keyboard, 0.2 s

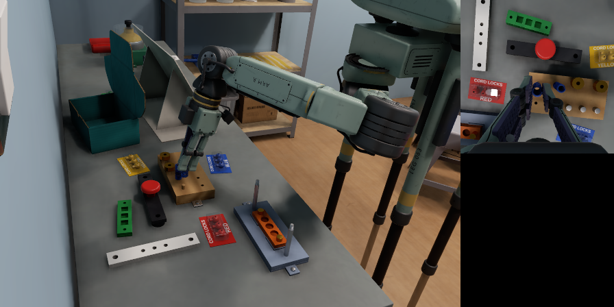R -70 500 789, -26 96 -13, -47 -1 88, 16. Base. Camera 611, 4 51 86, 100 -7 0

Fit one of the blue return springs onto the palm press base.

> d17 r32 s14 i1 q2 j1 x7
